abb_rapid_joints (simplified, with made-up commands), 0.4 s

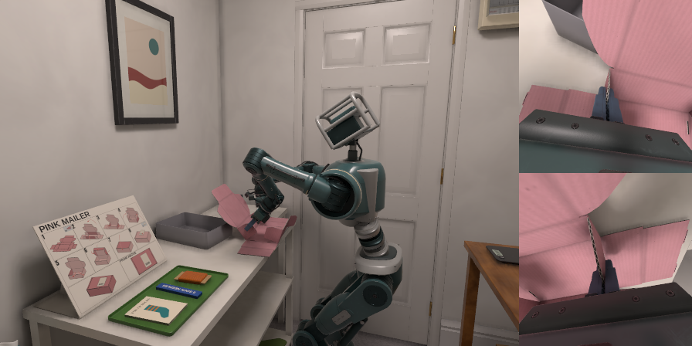R joints 87 33 -94 81 -86 91 -143, 502 -180 48, -16 -3 -99, 19 -98 0, 2. L joints 113 9 -129 112 -121 67 -55, 487 51 66, 64 12 -76, 19 -98 0, 2. Torso joints 328. Base. Camera -195 1364 574, 42 -89 -17, -90 -43 -1
T_ROB_R: MoveAbsJ [86.8,33.0,-94.1,80.5,-86.1,91.3,-143.5], v10, fine, tool0;
T_ROB_R: g_MoveTo 2.2;
T_ROB_L: MoveAbsJ [113.3,8.5,-129.0,111.9,-121.2,67.0,-54.7], v10, fine, tool0;
T_ROB_L: g_MoveTo 2.0;
Set_torso [328.1];
Set_base [0.0,0.0,0.0];

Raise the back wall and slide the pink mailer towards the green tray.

T_ROB_R: MoveAbsJ [86.8,33.2,-94.2,80.7,-86.4,91.1,-143.3], v300, fine, tool0;
T_ROB_R: g_MoveTo 0.4;
T_ROB_L: MoveAbsJ [113.2,8.1,-129.0,111.5,-120.9,67.4,-54.7], v300, fine, tool0;
T_ROB_L: g_MoveTo 0.0;
Set_base [-18.5,46.9,4.2];
